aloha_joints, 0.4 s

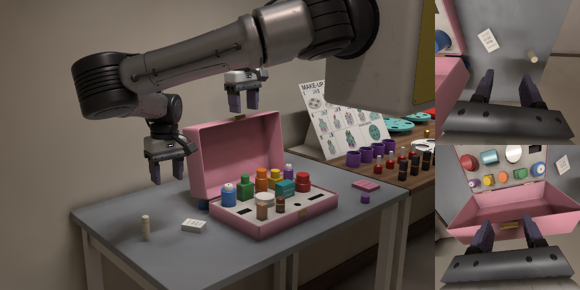R joints 84 18 -94 96 87 -85 79, 483 -9 282, -7 0 -100, 0 100 0, 55. L joints 66 54 -94 107 69 -73 48, 457 276 153, 0 0 -100, 15 99 0, 50. Torso joints 456. Base. Camera -498 897 580, 74 -61 -29, -64 -77 -1
[1.158, 0.939, -1.637, 1.868, 1.206, -1.267, 0.844, 0.53, 1.458, 0.315, -1.647, 1.684, 1.519, -1.488, 1.375, 0.59, 0.456, 0.000, 0.000, 0.000]

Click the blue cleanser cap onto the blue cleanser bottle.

[1.158, 0.938, -1.637, 1.868, 1.206, -1.267, 0.844, 0.53, 1.424, 0.311, -1.665, 1.666, 1.484, -1.463, 1.367, 0.59, 0.456, 0.000, 0.000, 0.000]
